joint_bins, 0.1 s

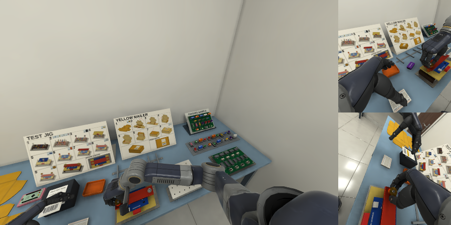R joints 14 49 -80 90 51 -61 -4, 407 110 99, 1 0 -100, 30 96 0, 19, tips 12 29 124, 23 62 125, 6 62 125, -10 43 56, -22 42 51. L joints 100 38 -76 95 89 -77 -27, 412 303 147, 0 -56 -83, -94 29 -19, 96, tips 15 12 123, 21 -106 124, 4 -106 125, -13 -107 122, -28 -104 102. Torso joints 651. Base. Camera 118 -30 714, 80 -30 -53, -35 -94 0

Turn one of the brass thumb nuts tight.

127 125 128 131 116 125 143 10 128 128 128 128 128 128 128 128 128 128 128 128 128 128 128 128 128 128 128 128 128 128 255 128 128 128 128 128 128 128 128 128 128 128 128 128 128 128 128 128 128 128
